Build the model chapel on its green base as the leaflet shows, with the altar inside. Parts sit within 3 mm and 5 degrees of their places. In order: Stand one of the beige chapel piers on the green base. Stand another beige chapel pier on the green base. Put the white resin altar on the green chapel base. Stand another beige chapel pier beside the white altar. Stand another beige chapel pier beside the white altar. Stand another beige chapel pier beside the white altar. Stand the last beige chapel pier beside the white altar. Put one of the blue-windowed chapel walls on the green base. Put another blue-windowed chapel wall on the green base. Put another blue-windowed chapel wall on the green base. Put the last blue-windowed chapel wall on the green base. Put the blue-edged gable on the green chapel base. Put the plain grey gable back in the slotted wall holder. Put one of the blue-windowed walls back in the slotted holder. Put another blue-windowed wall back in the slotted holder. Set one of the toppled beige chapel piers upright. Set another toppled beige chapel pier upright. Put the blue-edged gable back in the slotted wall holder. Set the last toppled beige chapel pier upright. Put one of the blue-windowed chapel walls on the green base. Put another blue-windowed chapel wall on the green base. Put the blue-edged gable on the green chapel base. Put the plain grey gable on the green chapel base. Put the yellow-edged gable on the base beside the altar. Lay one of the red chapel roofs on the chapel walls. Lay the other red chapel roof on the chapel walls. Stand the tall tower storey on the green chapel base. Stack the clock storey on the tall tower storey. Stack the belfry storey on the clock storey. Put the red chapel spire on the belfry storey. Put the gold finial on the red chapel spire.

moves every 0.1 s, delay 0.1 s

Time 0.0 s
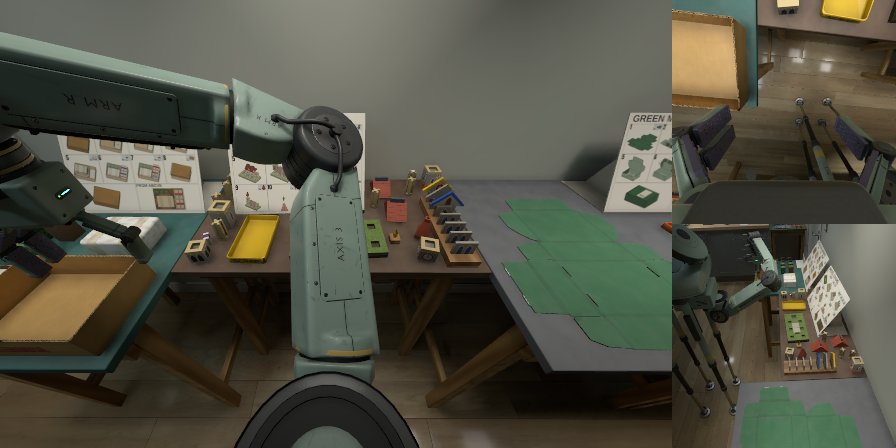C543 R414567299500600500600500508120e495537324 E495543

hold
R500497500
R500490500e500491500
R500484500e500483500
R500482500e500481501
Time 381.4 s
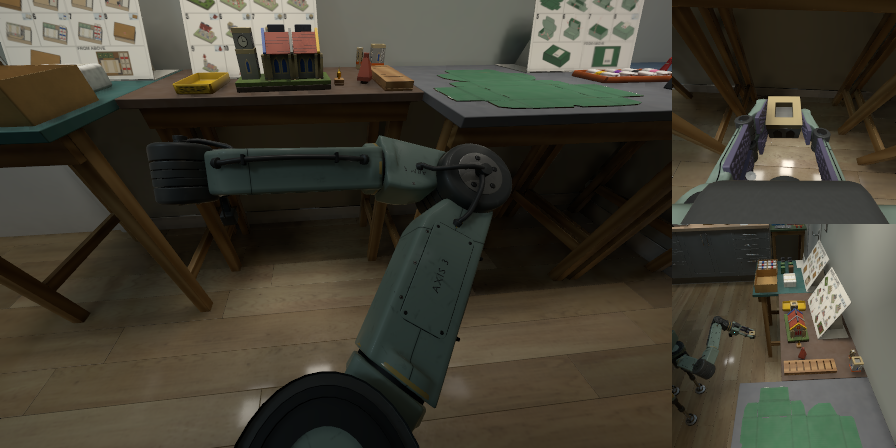C543 R447569361489553584599500514039e544545315 E495543

R500480500e501480500
R500479500e501480500
R500480500e501480500
R500480500e501480500
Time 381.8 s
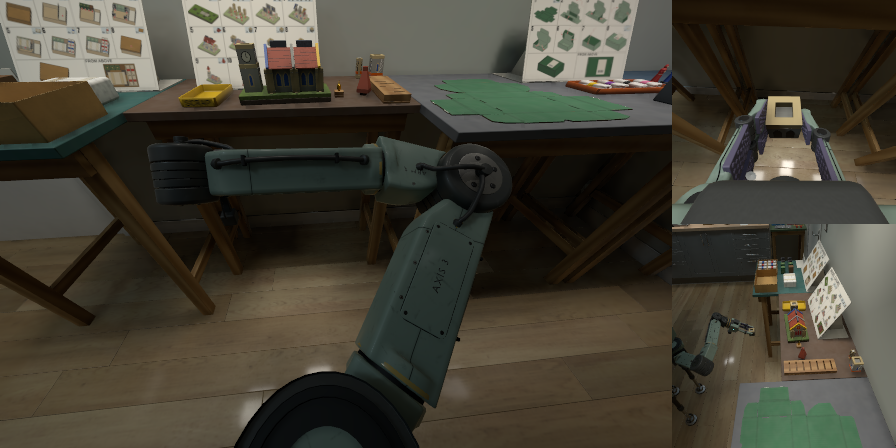C543 R447569361489553584599500514039e544546315 E495543

R500481500e501480500
R500480500e500480500
R500481500e500481500
R500480500e500481500
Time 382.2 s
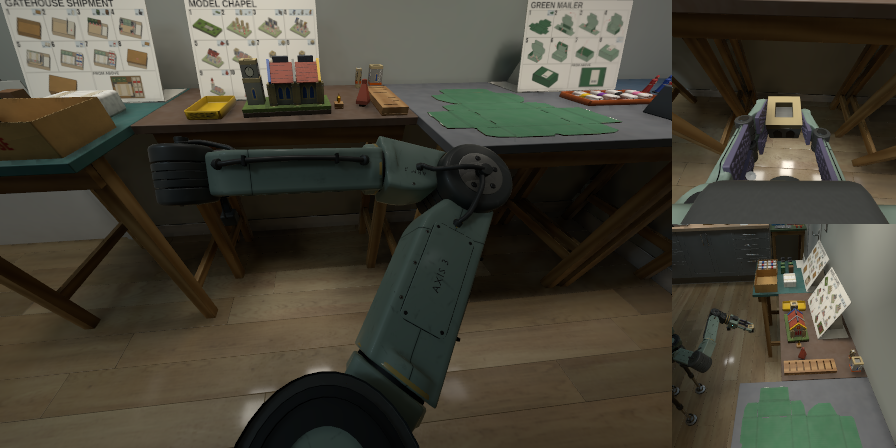C543 R447569361489553584599500514039e544546315 E495543

R499480500e500481500
R500481500e500482500
R500482500e501482500
R500482500e501482500
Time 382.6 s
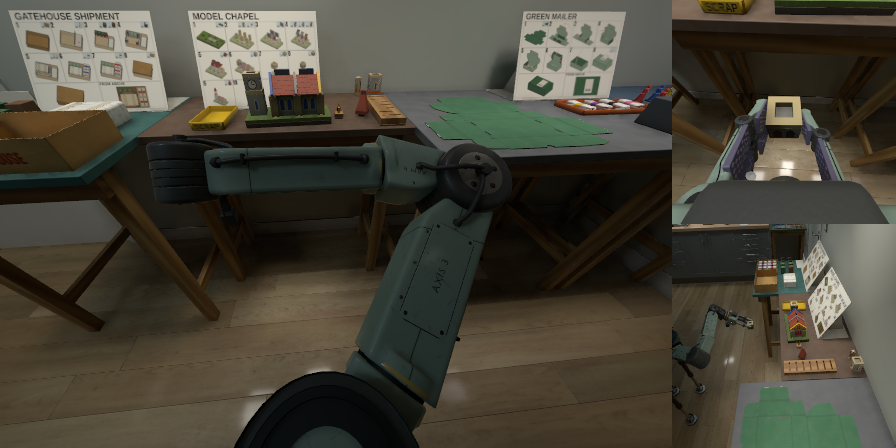C543 R447569361489553584599500514039e544546315 E495543

R500482500e501481500
R500481499e501481500
R500482500e501481500
R500481500e501481500
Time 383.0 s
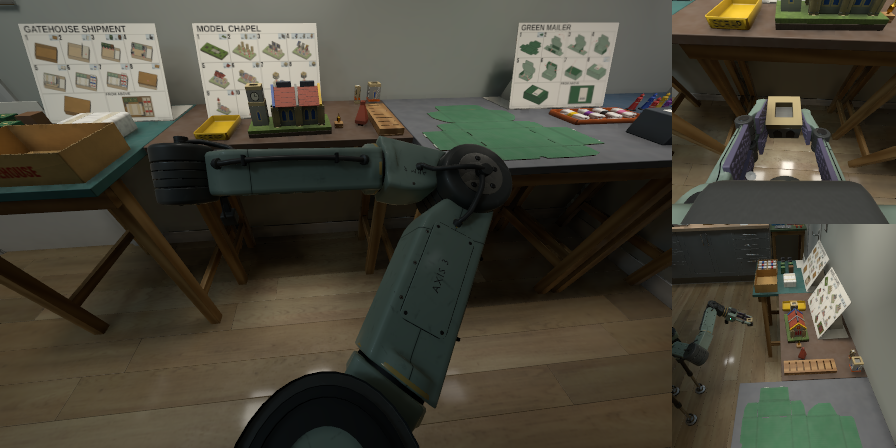C543 R447569361489553584599500514039e544546315 E495543

R500480500e500481500
R500480500e501481500
R500481500e500481500
R500482500e501482500
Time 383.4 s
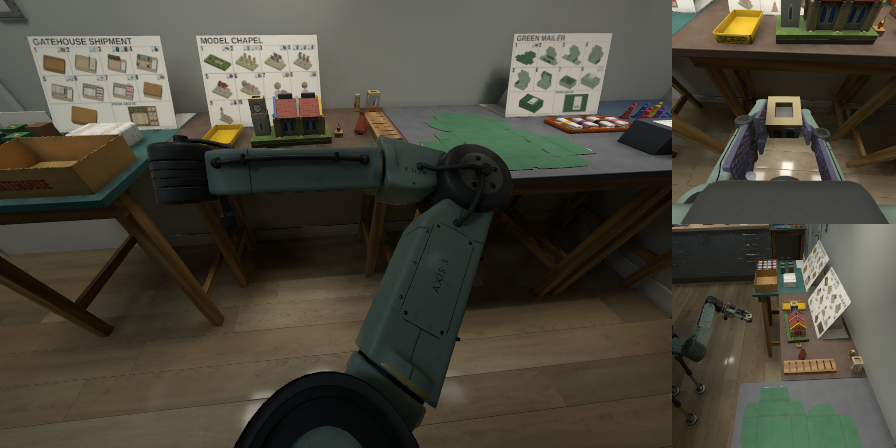C543 R447569361489553584599500514039e544546315 E495543

R500481499e501482500
R500482500e501481500
R500482500e501481500
R500481500e500481500
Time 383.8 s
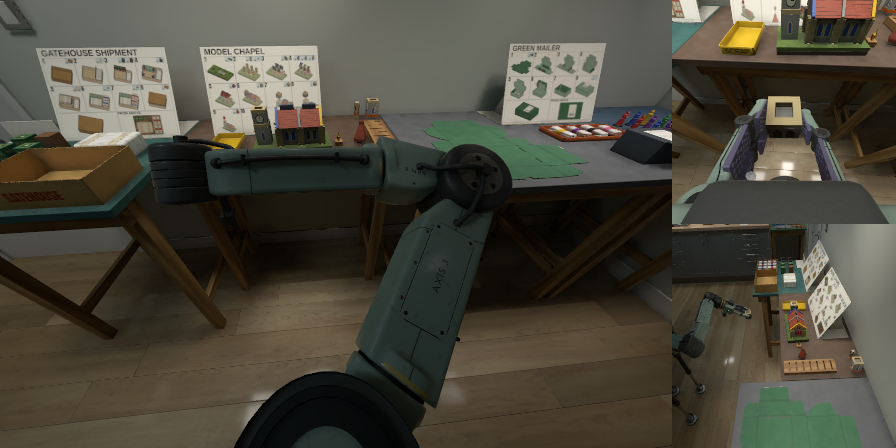C543 R447569361489553584599500514039e544546315 E495543

R500480500e500481500
R499481500e500481500
R499481500e500482500
R500483500e501483500
